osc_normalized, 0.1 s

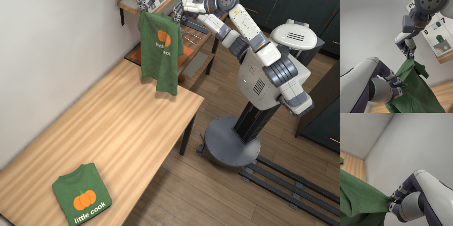R 558 -448 1285, 42 2 -91, 91 3 42, 0, tips 18 33 123, 21 48 125, 4 43 124, -12 47 121, -28 49 109. L 461 -281 1312, 32 -34 -89, -61 64 -46, 2, tips 15 -38 126, 21 -54 127, 4 -55 125, -14 -51 124, -27 -49 110. Base. Camera 975 471 1917, -32 -46 -83, -87 48 7

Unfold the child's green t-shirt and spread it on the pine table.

[0.000, 0.000, 0.000, 0.000, 0.000, 0.000, 1.00, 0.000, 0.000, 0.000, 0.000, 0.000, 0.000, 0.000, 0.000, 0.000, 0.000, 0.000, 0.000, 0.000, 0.000, 0.000, 0.000, 0.000, 0.000, 0.000, 0.000, 0.000, 1.00, 0.000, 0.000, 0.000, 0.000, 0.000, 0.000, 0.000, 0.000, 0.000, 0.000, 0.000, 0.000, 0.000, 0.000, 0.000, 0.000, 0.000, 0.000]
